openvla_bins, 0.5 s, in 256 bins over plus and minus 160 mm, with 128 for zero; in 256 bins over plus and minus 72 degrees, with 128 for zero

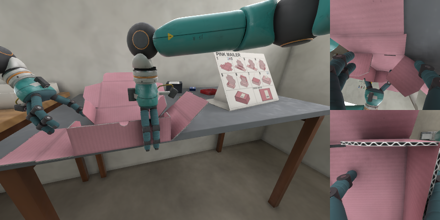R -49 65 358, -1 92 39, 25 38 -89, 104, tips 0 -62 146, 12 60 147, -12 60 147. L -294 26 368, 69 70 18, -1 -24 97, 110, tips 0 64 145, 12 -63 147, -12 -63 146. Base. Camera 203, 0 -93 -36

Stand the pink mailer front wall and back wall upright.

128 128 128 128 128 128 180 128 128 128 128 128 128 128 128 128 128 128 128 128 128 128 255 128 157 113 128 96 113 128 96 113 128 128 128
